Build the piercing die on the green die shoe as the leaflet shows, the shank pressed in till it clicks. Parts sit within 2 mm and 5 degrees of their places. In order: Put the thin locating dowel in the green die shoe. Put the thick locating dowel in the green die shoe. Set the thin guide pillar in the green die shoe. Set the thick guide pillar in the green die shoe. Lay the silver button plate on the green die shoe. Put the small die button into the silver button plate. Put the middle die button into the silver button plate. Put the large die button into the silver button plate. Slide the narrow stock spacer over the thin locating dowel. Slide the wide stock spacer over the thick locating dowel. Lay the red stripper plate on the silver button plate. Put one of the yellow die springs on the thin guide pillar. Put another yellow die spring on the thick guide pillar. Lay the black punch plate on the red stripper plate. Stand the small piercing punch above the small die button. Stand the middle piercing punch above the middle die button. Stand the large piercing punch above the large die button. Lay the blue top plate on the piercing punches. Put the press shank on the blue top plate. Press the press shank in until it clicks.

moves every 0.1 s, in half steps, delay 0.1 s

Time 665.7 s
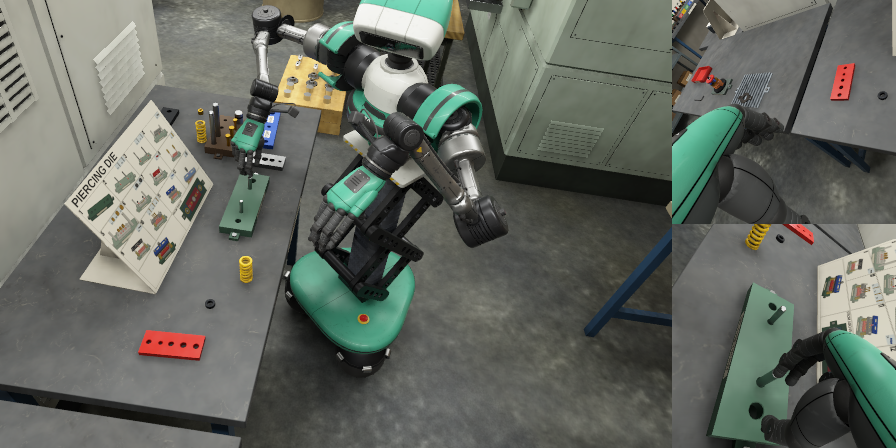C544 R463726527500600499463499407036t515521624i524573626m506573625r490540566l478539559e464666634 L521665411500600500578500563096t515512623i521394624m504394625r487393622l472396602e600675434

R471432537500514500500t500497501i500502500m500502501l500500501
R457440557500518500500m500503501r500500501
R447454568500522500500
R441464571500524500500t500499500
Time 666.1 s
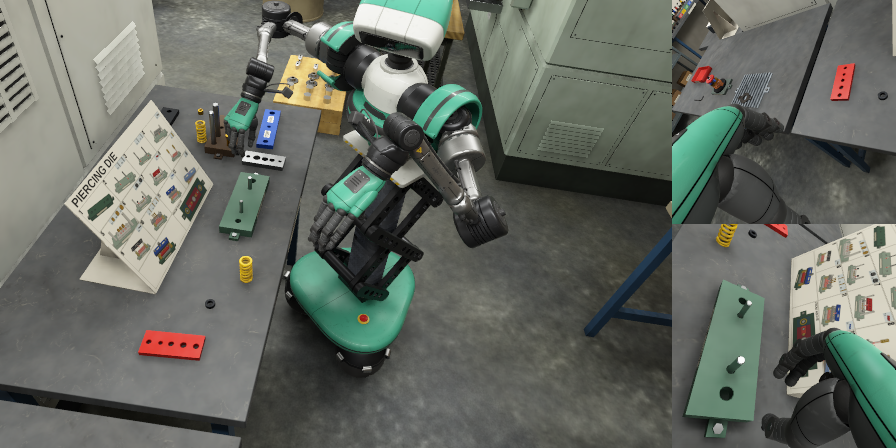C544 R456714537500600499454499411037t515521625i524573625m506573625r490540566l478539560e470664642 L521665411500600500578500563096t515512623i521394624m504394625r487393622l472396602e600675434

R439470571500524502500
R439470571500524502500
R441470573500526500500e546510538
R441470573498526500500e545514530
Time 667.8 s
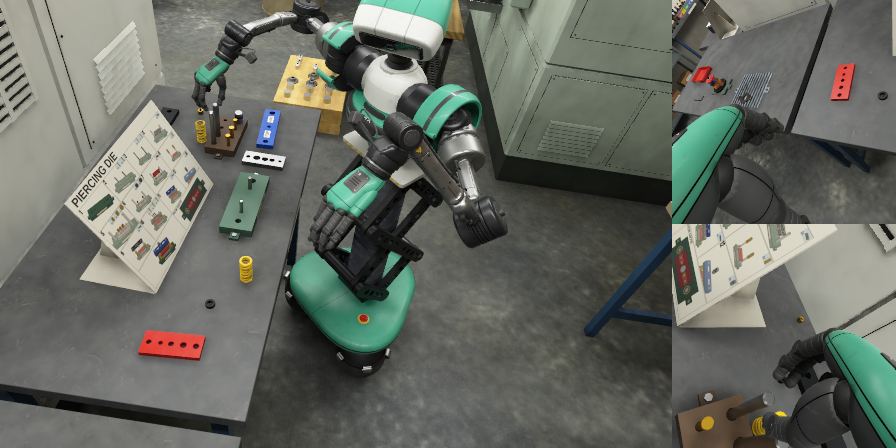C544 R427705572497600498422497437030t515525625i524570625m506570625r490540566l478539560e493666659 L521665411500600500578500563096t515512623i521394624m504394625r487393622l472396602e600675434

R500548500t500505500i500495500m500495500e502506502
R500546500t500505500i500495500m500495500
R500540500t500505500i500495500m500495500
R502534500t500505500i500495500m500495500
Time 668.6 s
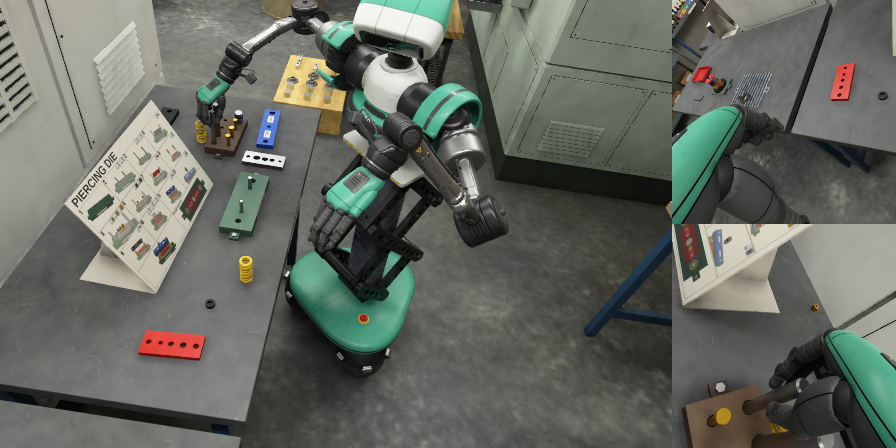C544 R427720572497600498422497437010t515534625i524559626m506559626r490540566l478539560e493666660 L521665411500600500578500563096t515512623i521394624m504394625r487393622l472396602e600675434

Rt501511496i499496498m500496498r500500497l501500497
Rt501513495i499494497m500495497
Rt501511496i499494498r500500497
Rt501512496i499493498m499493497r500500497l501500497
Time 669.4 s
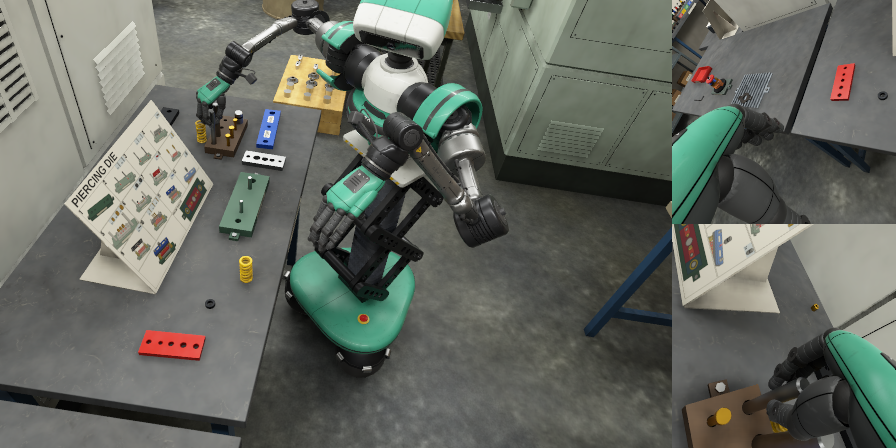C544 R427720572497600498422497437008t515536624i524559626m506558625r490540560l479539555e493666660 L521665411500600500578500563096t515512623i521394624m504394625r487393622l472396602e600675434

hold
R500490500r500501498l500501498
R500482500
R502474500
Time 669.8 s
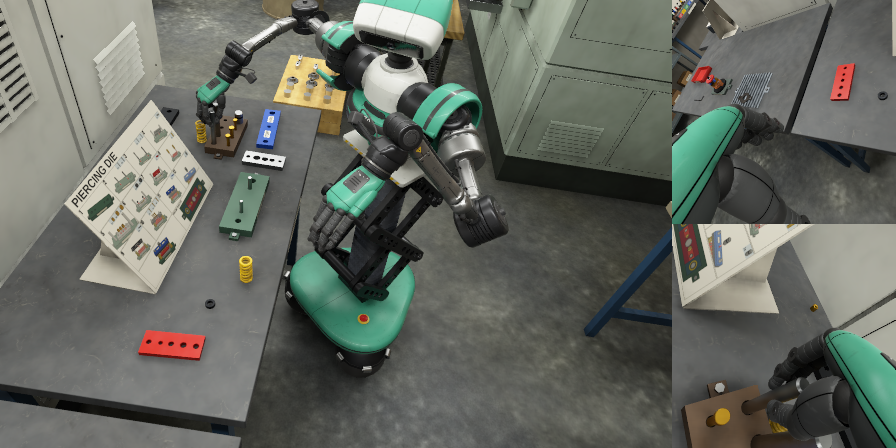C544 R427719572497600498422497437008t515536624i524559626m506559625r490540558l479540552e493666660 L521665411500600500578500563096t515512623i521394624m504394625r487393622l472396602e600675434

R502464498
R505436491r499501499l500501499
R509416479500500500500
R520424452
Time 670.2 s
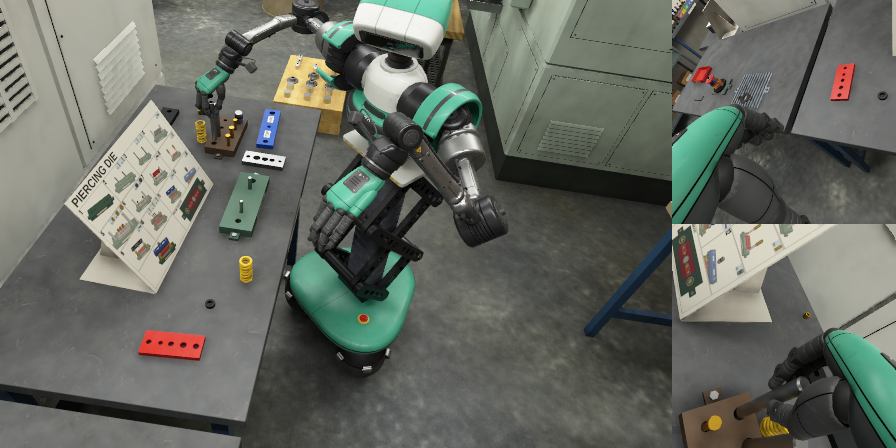C544 R427709571497600498422497437008t515536624i524559626m506559626r490541557l479541551e493666659 L521665411500600500578500563096t515512623i521394624m504394625r487393622l472396602e600675434

R529446427r500502499l500501500
R535468412
R536484408
R538494406
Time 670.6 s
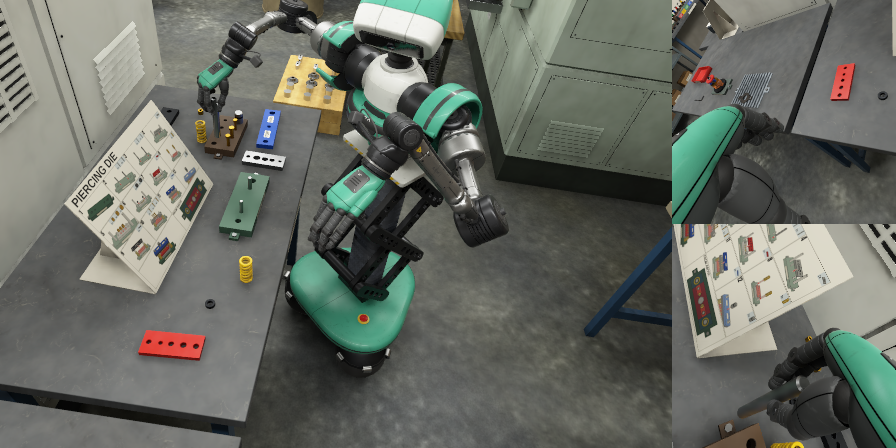C544 R433699555497600498422497437008t515536624i524559626m506559626r490543556l478542551e482664653 L521665411500600500578500563096t515512623i521394624m504394625r487393622l472396602e600675434

R538498406
R538496406
R538496406500502502500
R538498404e441482402
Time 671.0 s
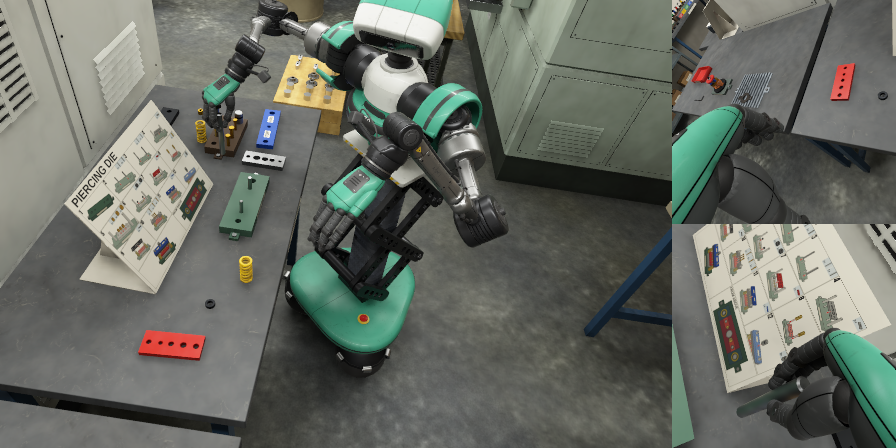C544 R441698534497600498422497438008t515536624i524559626m506559626r490543556l478542551e466661638 L521665411500600500578500563096t515512623i521394624m504394625r487393622l472396602e600675434

R536498404e452476401
R536498406
R538496406
R540500406
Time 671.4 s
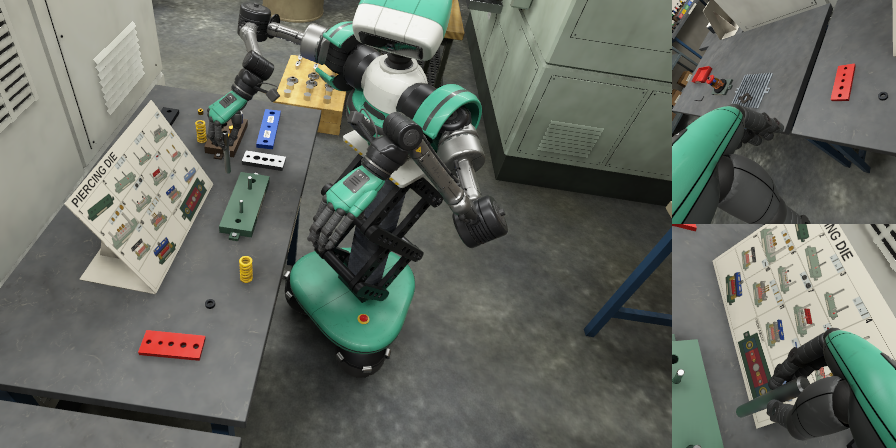C544 R449698511497600498422497438008t515536624i524559626m506559626r490543556l478542551e453657611 L521665411500600500578500563096t515512623i521394624m504394625r487393622l472396602e600675434

R538500406
R536512408
R535526414
R526548437
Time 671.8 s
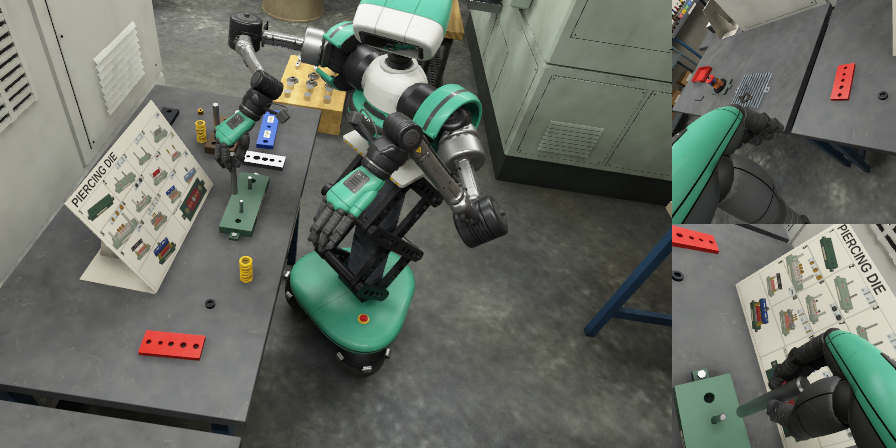C544 R456700493497600498422497438008t515536624i524559626m506559626r490543556l478542551e451656594 L521665411500600500578500563096t515512623i521394624m504394625r487393622l472396602e600675434

R517564464
R506556485
R500538498
R500516502
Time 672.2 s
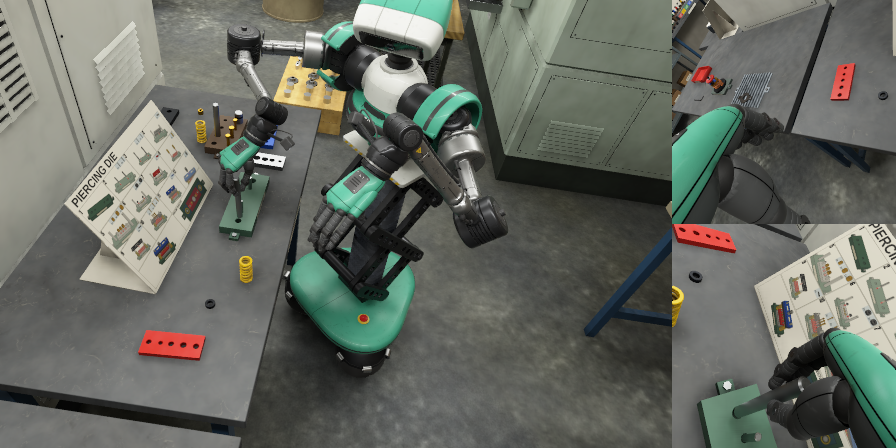C544 R459712485497600498422496438008t515536624i524559626m506559626r490543556l478542551e452660583 L521665411500600500578500563096t515512623i521394624m504394625r487393622l472396602e600675434

R502504502
hold
hold
R498500502498500502500
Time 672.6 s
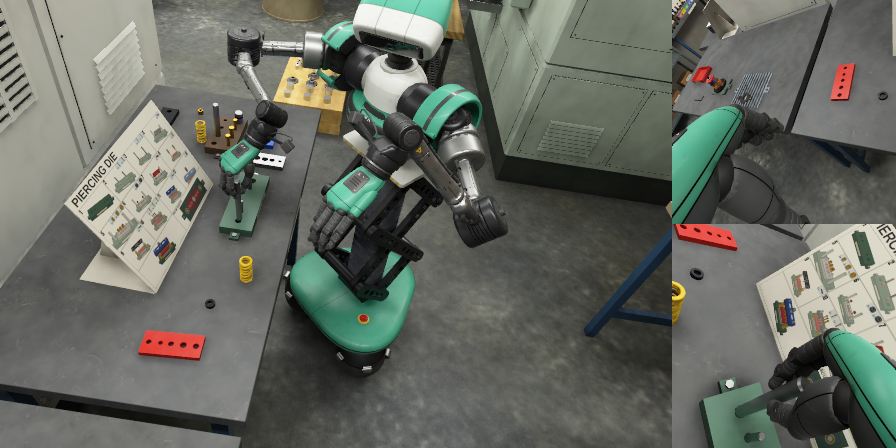C544 R459714485497600498422496438008t515536624i524559626m506559626r490543556l478542551e452662583 L521665411500600500578500563096t515512623i521394624m504394625r487393622l472396602e600675434

R498502502
R500504502
R500504500
R500506500500500502500
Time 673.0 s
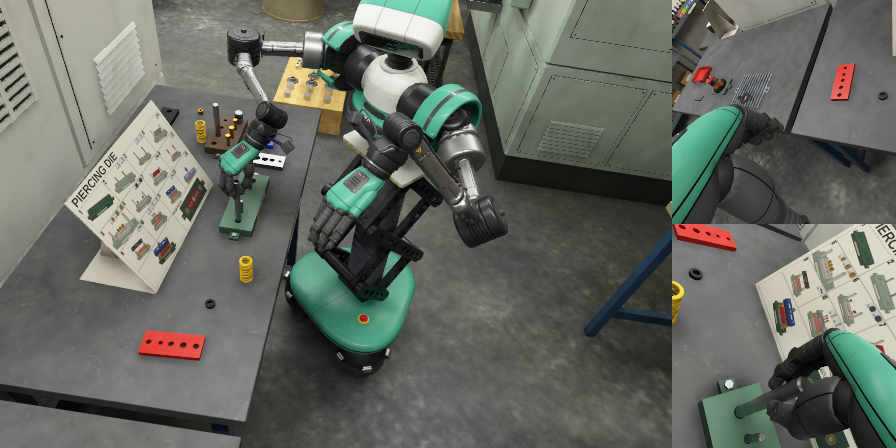C544 R459715485496600497422495438008t515536624i524559626m506559626r490543556l478542551e452662583 L521665411500600500578500563096t515512623i521394624m504394625r487393622l472396602e600675434

R500506500t501511497m500493497
R502506500
R502504500
hold
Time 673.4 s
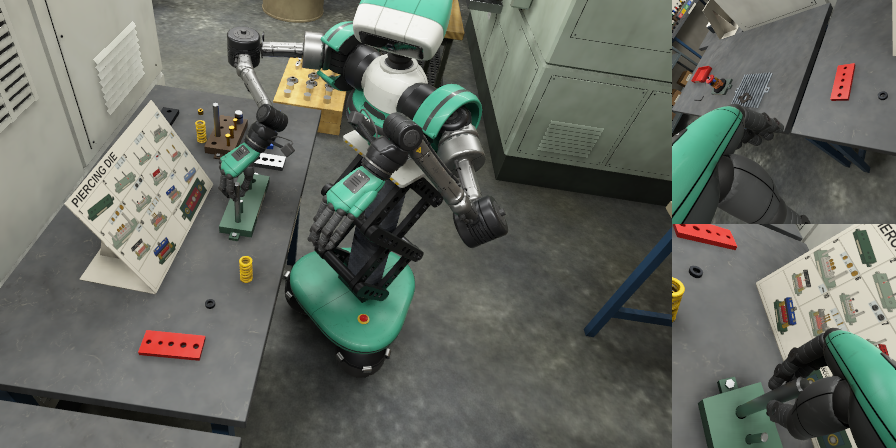C544 R459716485496600497422494438008t515535625i524558626m507558625r490543556l478542551e452663583 L521665411500600500578500563096t515512623i521394624m504394625r487393622l472396602e600675434

hold
R500498502
hold
hold
R500500500500500498500
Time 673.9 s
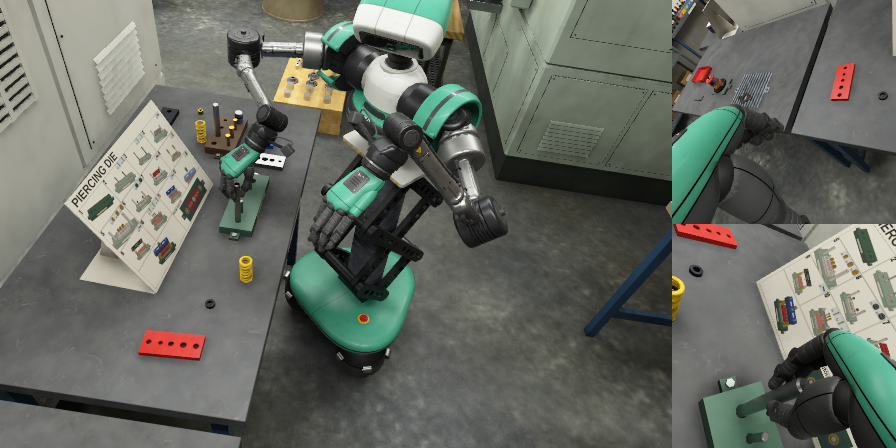C544 R459717485496600497422494438008t516535625i524558626m507558625r490543556l478542551e452663583 L521665411500600500578500563096t515512623i521394624m504394625r487393622l472396602e600675434

hold
R500502500500500498500
R500506500
R500508500
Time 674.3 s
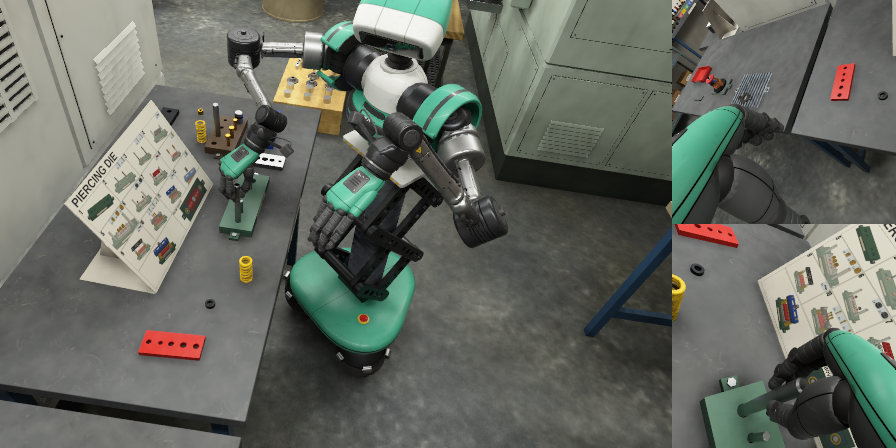C544 R459717485497600497422496438008t516535625i524558626m507558625r490543556l478542551e452663583 L521665411500600500578500563096t515512623i521394624m504394625r487393622l472396602e600675434

R500510500
R500508500
R500506500
hold
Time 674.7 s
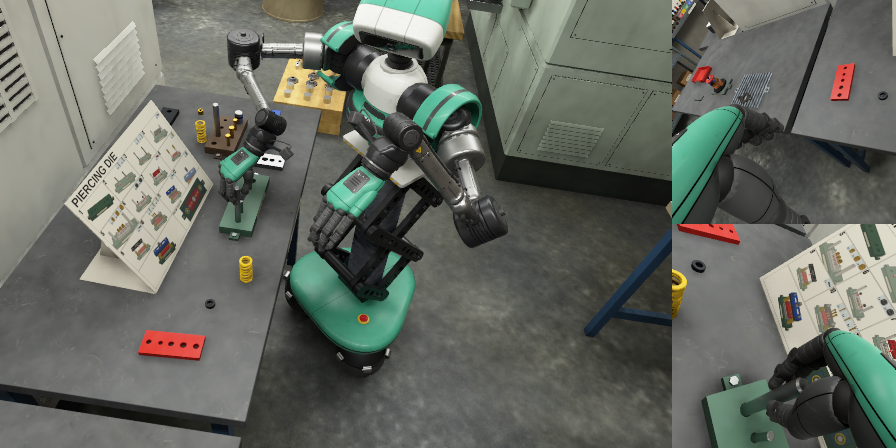C544 R459720485497600497422496438008t516535625i524558626m507558625r490543556l478542551e452664583 L521665411500600500578500563096t515512623i521394624m504394625r487393622l472396602e600675434

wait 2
Rt501506498i499497499m500497498
Rt500501500i500499500m500499500
Rt500499500i500501500m500501500
R502496502t500498500i500502500m500502500
R502496502t500498500i500502500m500503500
R500492500t500498500i500503500m500503500
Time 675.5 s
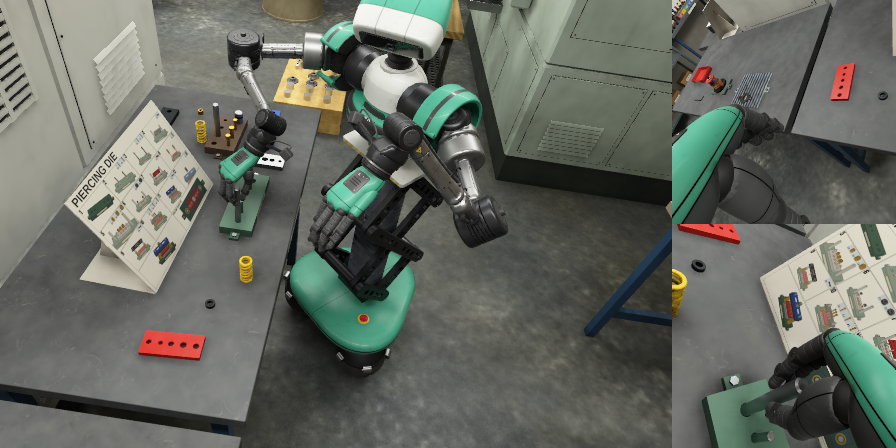C544 R459720485497600497422496438012t516533625i524560626m507560626r490543556l478542551e452664583 L521665411500600500578500563096t515512623i521394624m504394625r487393622l472396602e600675434

R500476500t500493500i500508500m500508500r500499504l501498502
R499456506t500488500i500512500m500512500l500499503
R490438529496502498500t500488500i500512500m500512500r500498507l501498506
R481432556495504495500l500499504
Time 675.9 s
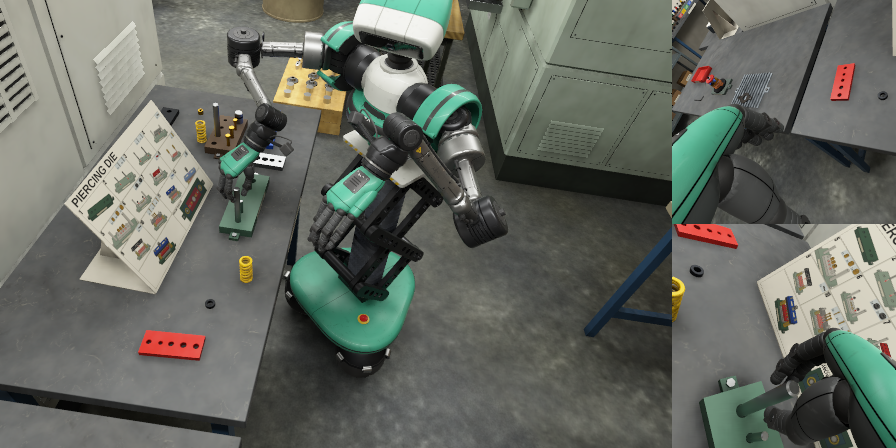C544 R459715486497600497422496438026t516527625i524567626m507567626r490542558l478541553e451662584 L521665411500600500578500563096t515512623i521394624m504394625r487393622l472396602e600675434

R472446583493506493500r500500504
R467468601491508491500r500500502l500500502e507492620
R465484608491508491500r500500502
R465490608491506493500
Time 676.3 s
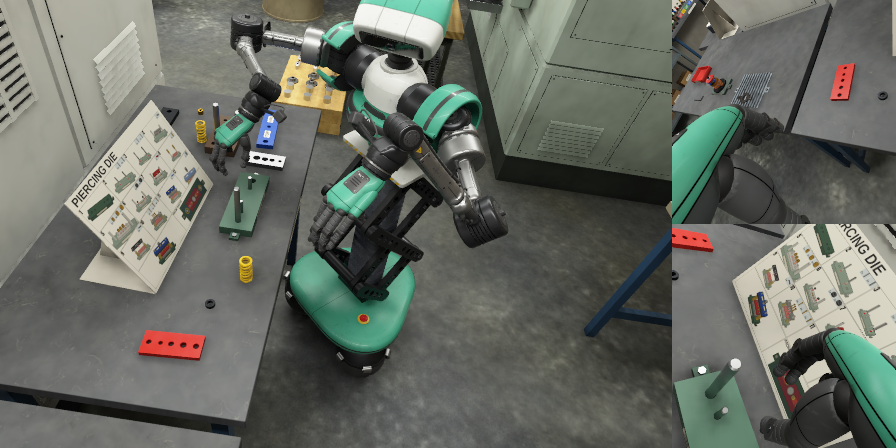C544 R453703502501600491419495442041t515519625i524575626m507575626r490541564l478540557e452659604 L521665411500600500578500563096t515512623i521394624m504394625r487393622l472396602e600675434

R465492607491506493500r500500502l500500501
R467492607491508491500r500499501
R467492607491508491500
R465492607491508493500l501500501
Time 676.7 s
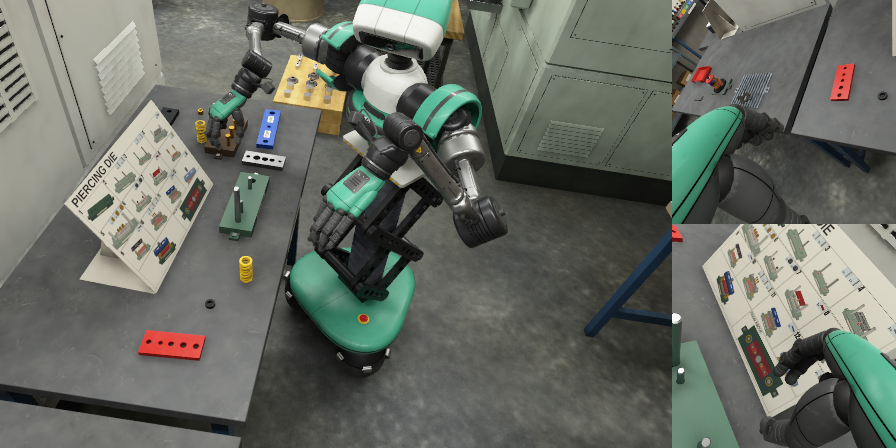C544 R446701525506598483416496447041t515519625i524575626m507575626r490541566l478540559e462662632 L521665411500600500578500563096t515512623i521394624m504394625r487393622l472396602e600675434

R465492607489508493500
R465492608489506493500l501499501
R465492608489506493500e598518570
R465492607489508493500
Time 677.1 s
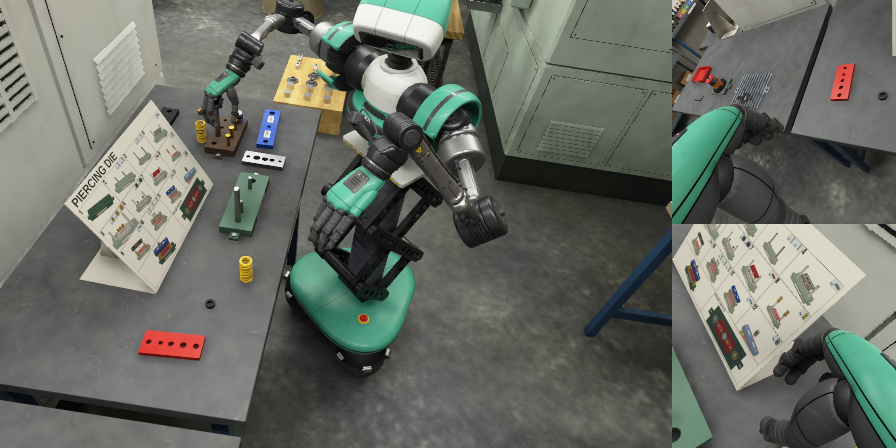C544 R440700548510596475413496451041t515519625i524575626m507575626r490540566l479539559e482664653 L521665411500600500578500563096t515512623i521394624m504394625r487393622l472396602e600675434

R465492607489508493500
R465494607491508495500
R466498601491506495500e568514522
R469504591491506495500e551518512
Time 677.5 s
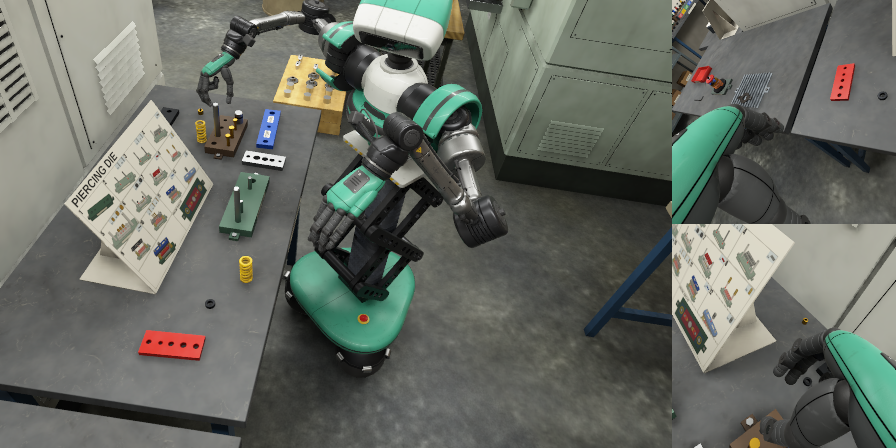C544 R432698571512593466410496457041t515519625i524575626m507575626r490540566l479539560e502667663 L521665411500600500578500563096t515512623i521394624m504394625r487393622l472396602e600675434

R481516558e533514508
R491524525498502498500e516508504
R497518508e504502500
Re500498500
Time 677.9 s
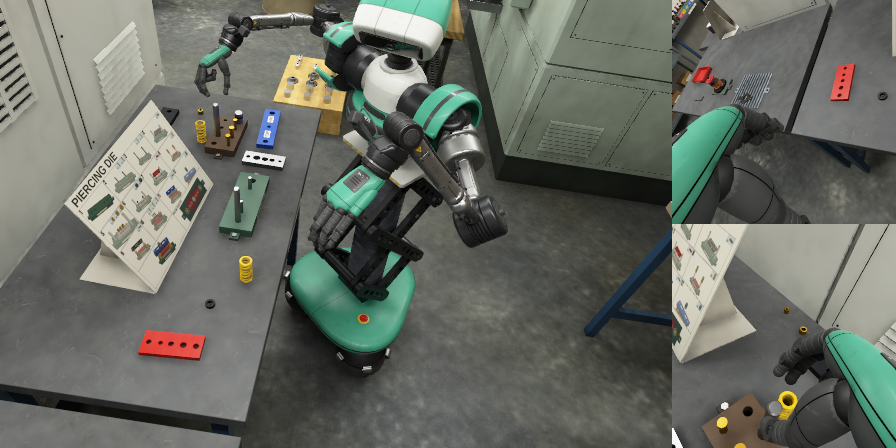C544 R428701584513591461408496460041t515519625i524575626m507575626r490540566l479539560e510670665 L521664411500600500578500563096t515512623i521394624m504394625r487393622l472396602e600675434

hold
hold
hold
hold
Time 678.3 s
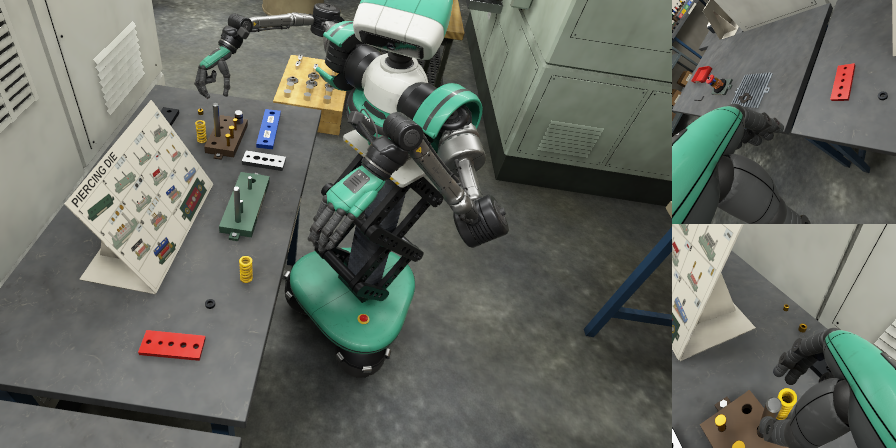C544 R428702585514591461408497460041t515519625i524575626m507575626r490540566l479539560e510670665 L521665411500600500578500563096t515512623i521394624m504394625r487393622l472396602e600675434

R498516498t500507500i499493500m499494500
R498534498
R500544500i500493500m500494500
R500548500t499506499i500493499m500494499
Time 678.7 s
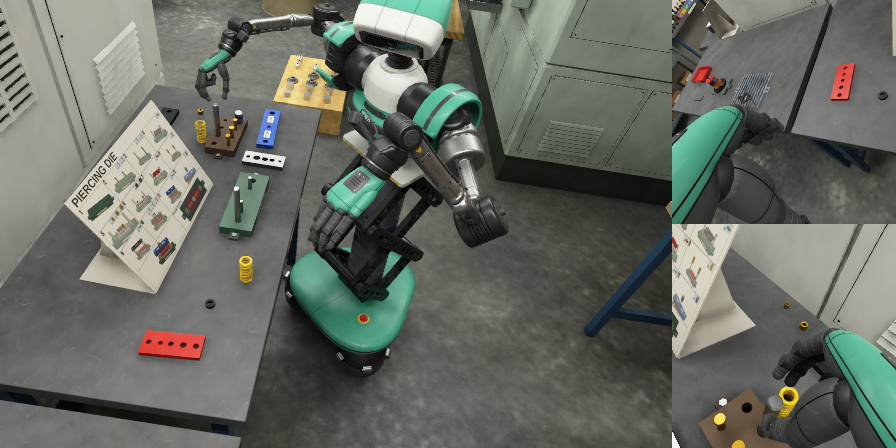C544 R428706584514591462408497460032t516523625i524570626m506571626r490540566l479539560e510670665 L521665411500600500578500563096t515512623i521394624m504394625r487393622l472396602e600675434

R500550500t499506500i500493500m500494500e502506500
R500548500i500494500m500494500
R500540500t500504500i500495500m500495500
R500532500t500505500i500494500m500494500
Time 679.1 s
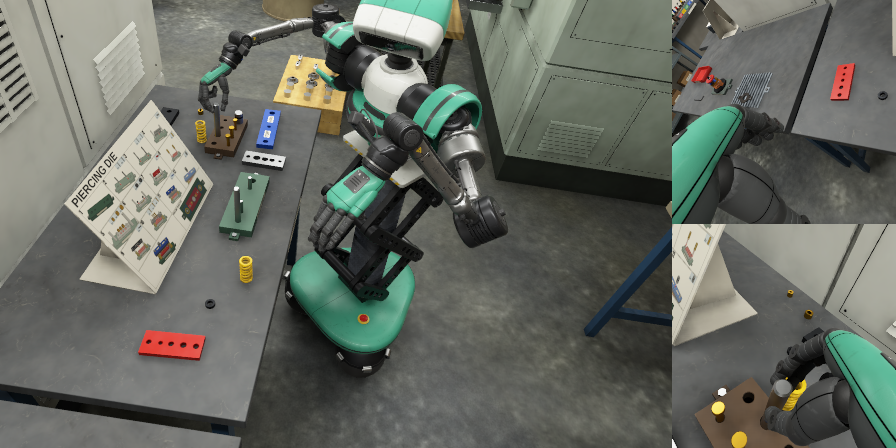C544 R428716584514591461408497460019t515530625i524563626m506564626r490540566l479539560e510670665 L521665411500600500578500563096t515512623i521394624m504394625r487393622l472396602e600676434

R502518500t500506500i500494500m500494500
Rt500502499i500498499m500499499
Rt501507497i499497498m500498498l500500499
Rt501512495i499496497m500496497r500500497l500500497
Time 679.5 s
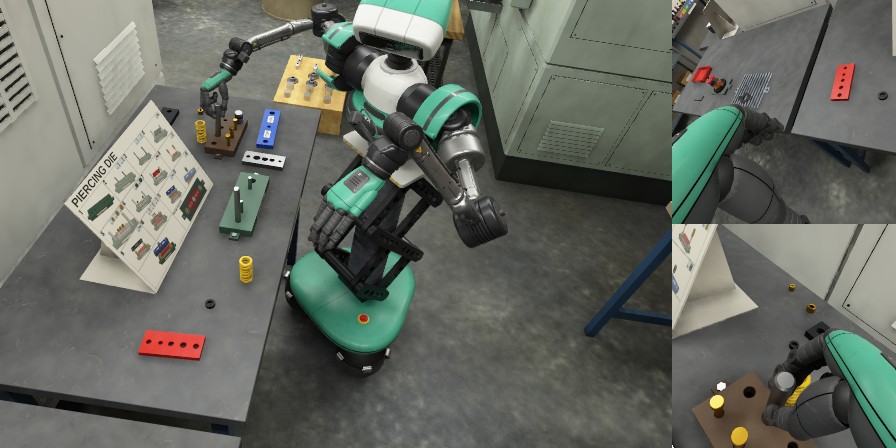C544 R428720584514591461408497460013t515531625i524559626m506560626r490540566l479539560e510670665 L521665411500600500578500563096t515512623i521394624m504394625r487393622l472396602e600675434

Rt501514496i499494498m500494498l501500497
Rr500500497
Rm499494498r500500497l501501497
Ri498494498r500500497
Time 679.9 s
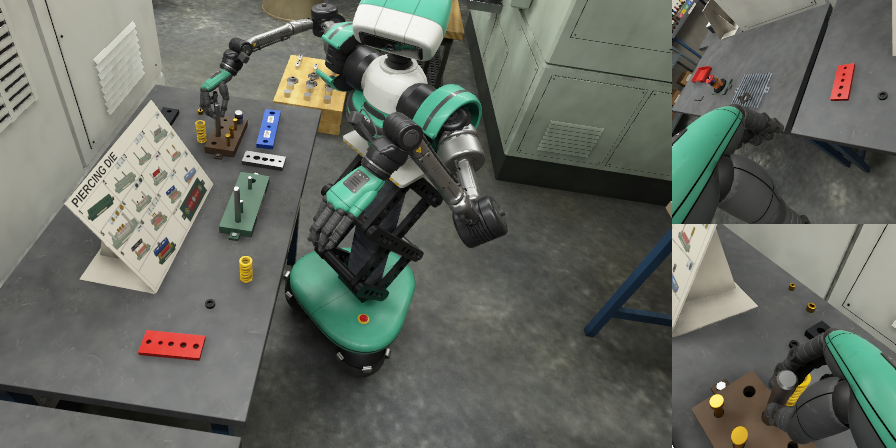C544 R428721584514591462408497460012t515533624i524559625m507561625r490540563l479539557e510670665 L521665411500600500578500563096t515512623i521394624m504394625r487393622l472396602e600675434

Rr500500497
R500492500t502512496r500500497l500500498
R500484502
R500472500r500501498l500500498
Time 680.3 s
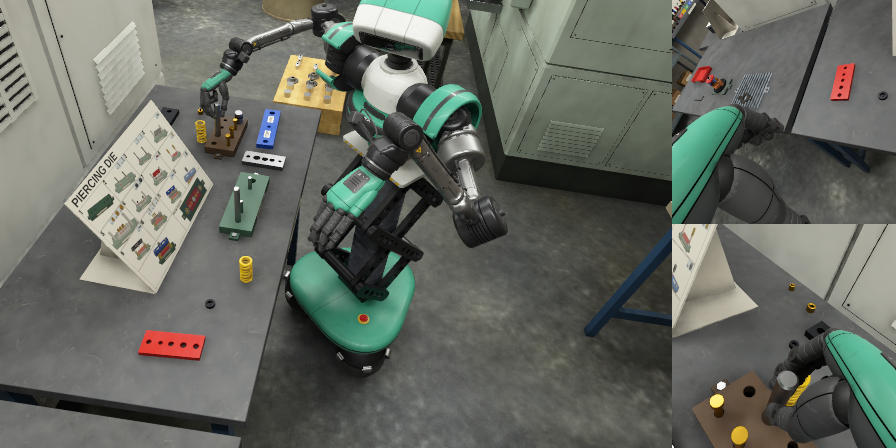C544 R428720584514591462408497460011t515533624i524559625m506561625r490540560l479540554e510670665 L521665411500600500578500563096t515512623i521394624m504394625r487393622l472396602e600675434

R500460500
R502432496e500504500
R507408491500496500500r499501499l500501499e498508500
R522414468500486500500
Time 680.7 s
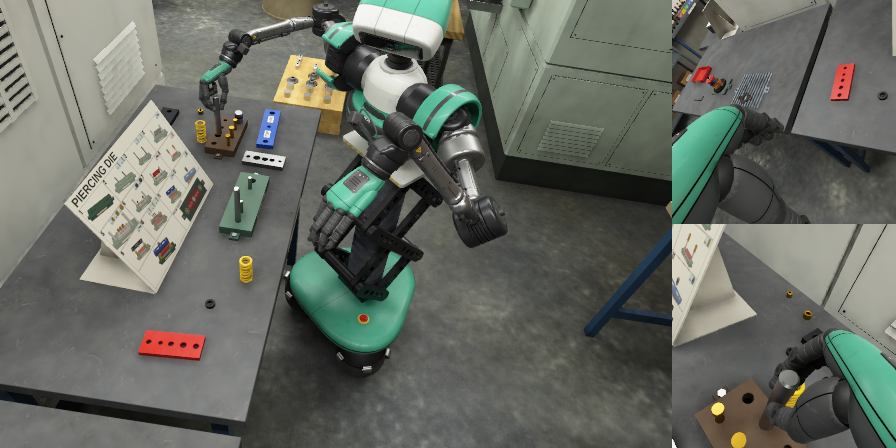C544 R428711584514591461408497460011t515533624i524559625m506561625r491540558l479540552e510670665 L521665411500600500578500563096t515512623i521394624m504394625r487393622l472396602e600675434

R537440442500476500500
R548470423500468500500t501512497r500501499l500501499
R554500418500464500500
R557518416500464500500
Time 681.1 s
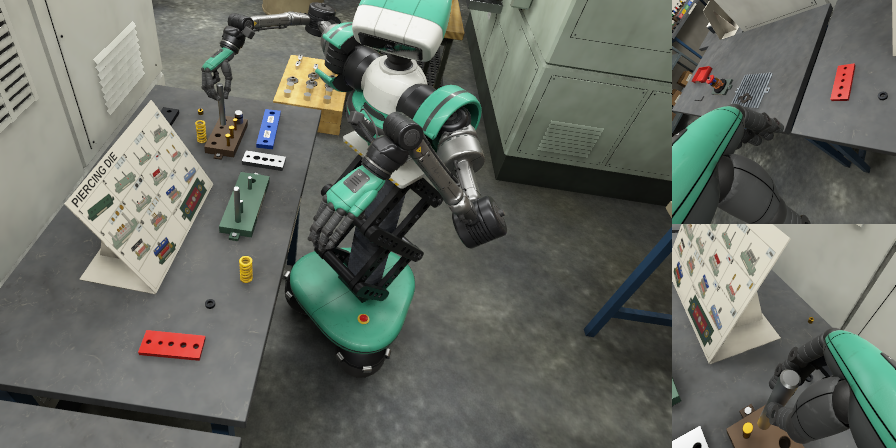C544 R435698573519591464416497446011t515533624i524559625m506560625r490541557l479541551e504669664 L521665411500600500578500563096t515512623i521394624m504394625r487393622l472396602e599676434

R555524414498466500500r500502499
R555526414498466500500
R555526416500466500500
R555526416500466500500
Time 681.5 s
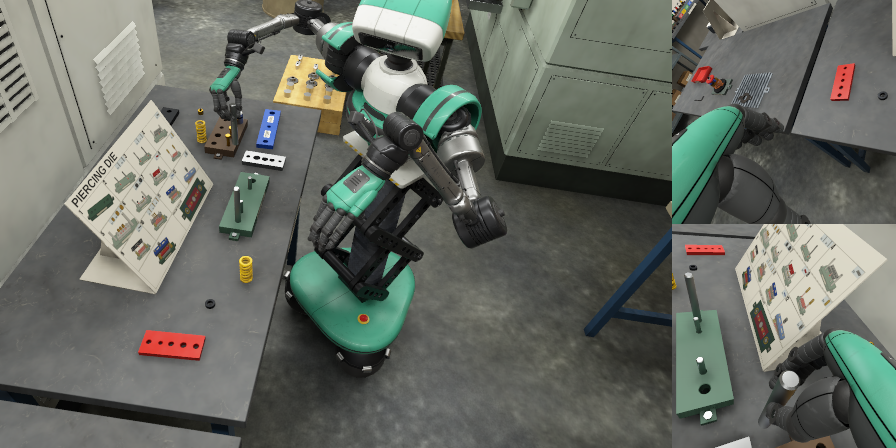C544 R447703555528591470433497426011t515533624i524559625m506561625r490543556l478542551e493667659 L521665411500600500578500563096t515512623i521394624m504394625r487393622l472396602e599676434

R555526416498466500500
R552524420498468500500
R545524429500472500500
R530524453500480500500
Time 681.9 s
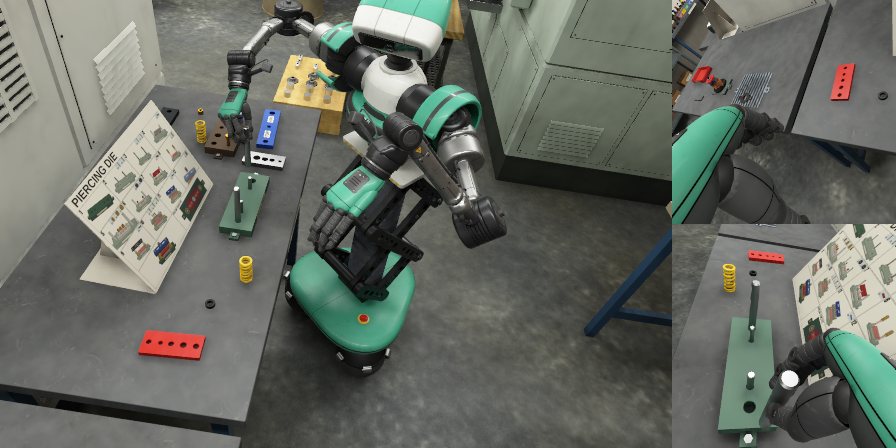C544 R459709537535591479454497411011t515533624i524559625m506560625r490543556l478542551e477665649 L521665411500600500578500563096t515512623i521394624m504394625r487393622l472396602e599676434

R515522476498490500500
R507512493
hold
R500496502500500500500t500512496m500494497
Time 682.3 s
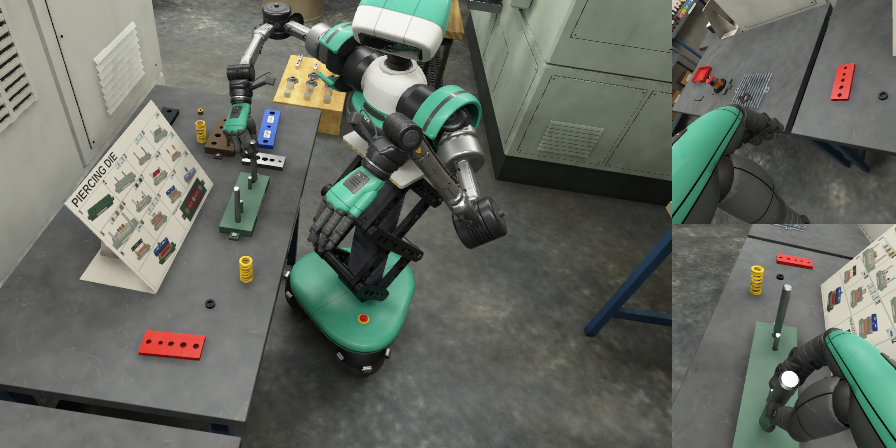C544 R463714530537591482463496407011t515533624i524559625m506560625r490543556l478542551e471666644 L521665411500600500578500563096t515512623i521394624m504394625r487393622l472396602e599676434

hold
hold
R498500498503500504500
R497502496507500509500
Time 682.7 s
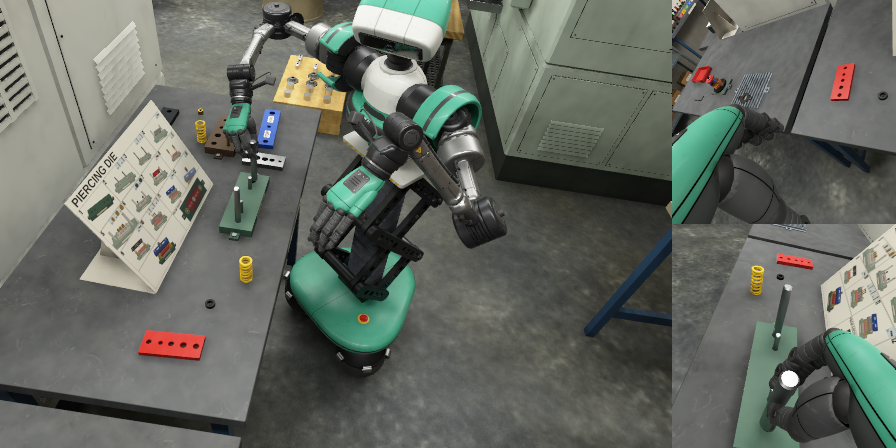C544 R463714530537591482463497407011t514533624i523559625m506561625r490543556l478542551e471665643 L521665411500600500578500563096t515512623i521394624m504394625r487393622l472396602e599676434

hold
R498502498
R500504500
R500506502
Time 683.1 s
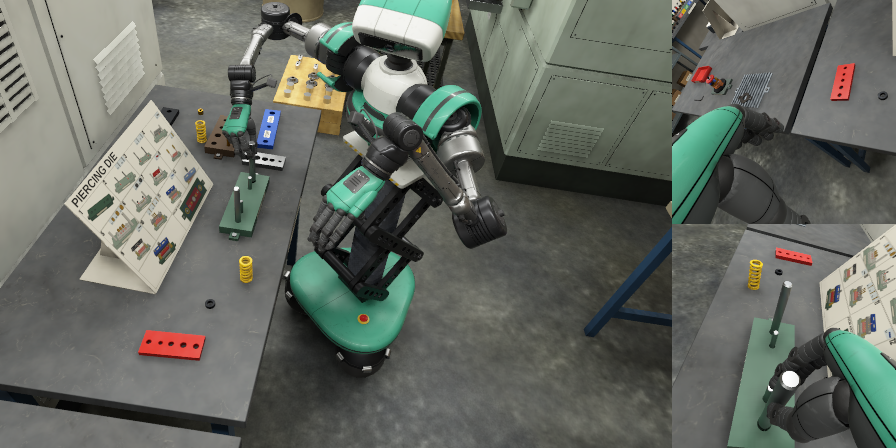C544 R462715529533593485463498407011t514533624i523559625m506561625r490543556l478542551e469665642 L521665411500600500578500563096t515512623i521394624m504394625r487393622l472396602e599676434

R500506502
R500504500
hold
hold
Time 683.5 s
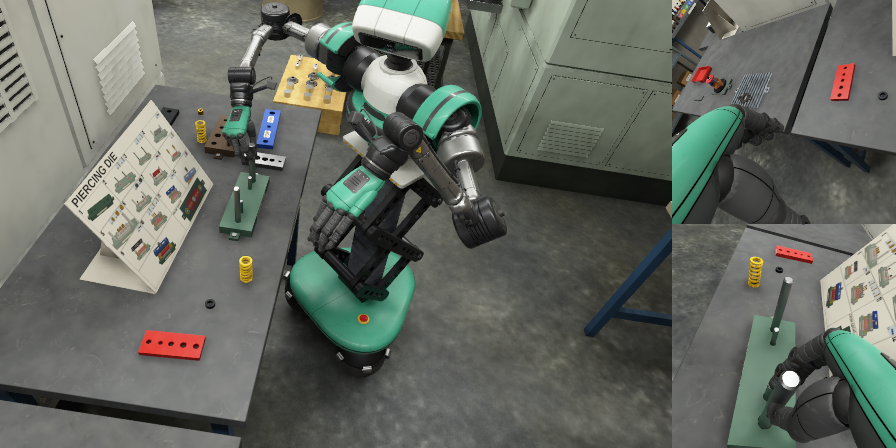C544 R462717529533593485463498407011t514533624i523559625m506561625r490543556l478542551e469666642 L521665411500600500578500563096t515512623i521394624m504394625r487393622l472396602e599676434

hold
R502500502500500502500
hold
R502502500500500502500
R502506500
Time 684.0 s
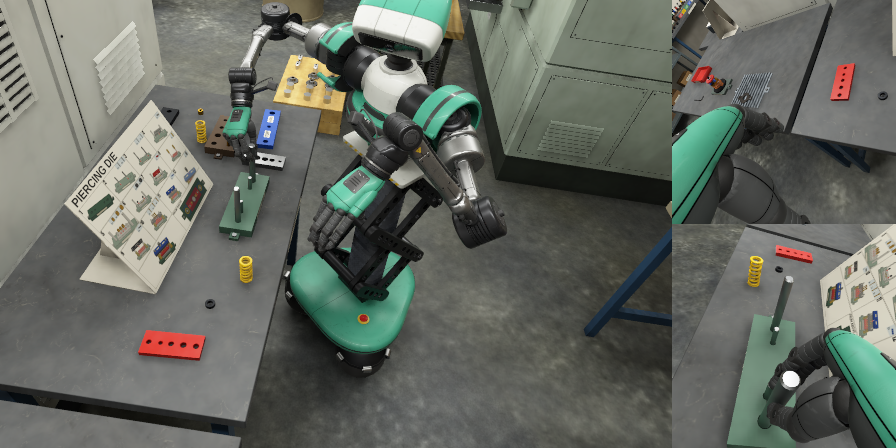C544 R462717529533593485463498407011t514533624i523559625m506561625r490543556l478542551e469666642 L521665411500600500578500563096t515512623i521394624m504394625r487393622l472396602e599676434

R502510500
R500512500
R500510500
R500506500
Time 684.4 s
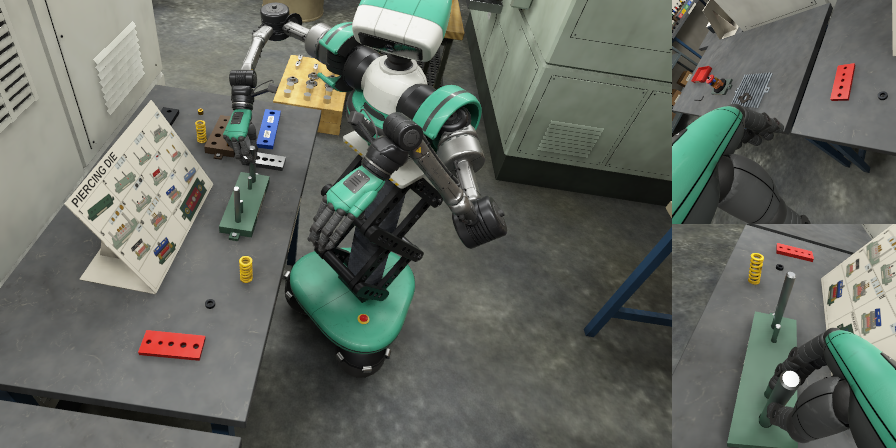C544 R463719529532593485463498407011t514533624i523559625m506561625r490543556l478542551e469666642 L521665411500600500578500563096t515512623i521394624m504394625r487393622l472396602e599676434

R500502500
hold
hold
Rt500508497i499495498m500495498
Rt500503499i500498499m500498499
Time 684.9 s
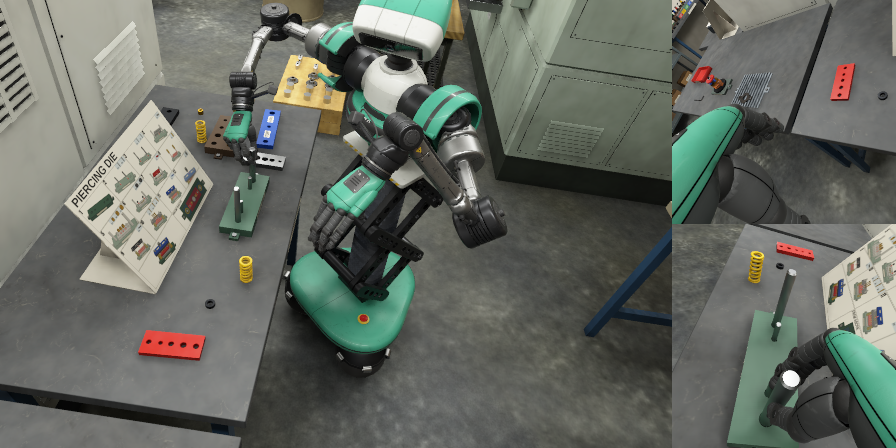C544 R463720529532593485463498407011t514533624i523559625m506560625r490543556l478542551e469666642 L521665411500600500578500563096t515512623i521394624m504394625r487393622l472396602e599676434

Rt500499500i500501500m500501500
R500496502t500499500i500502500m500502500
R500484502t500498500i500502500m500502500
R502468500t500498500i500503500m500502500
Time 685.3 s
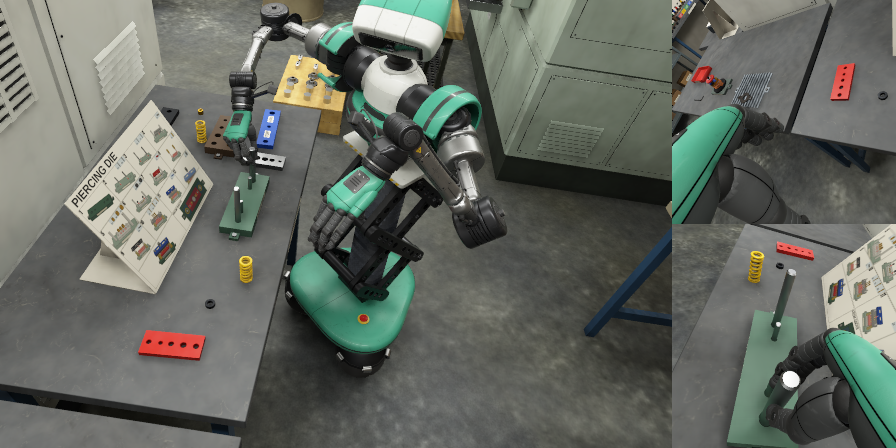C544 R462720529532593485463498407015t514531624i524560625m506562625r490543556l478542551e469666642 L521665411500600500578500563096t515512623i521394624m504394625r487393622l472396602e599676434

R502446500t500495500i500506500m500505500r500499501l500499501
R500428500t500490500i500511500m500511500r500499502
R500424500t501489500i500512500m500511500r500498506l500499504
R500434500r500499504l500499503
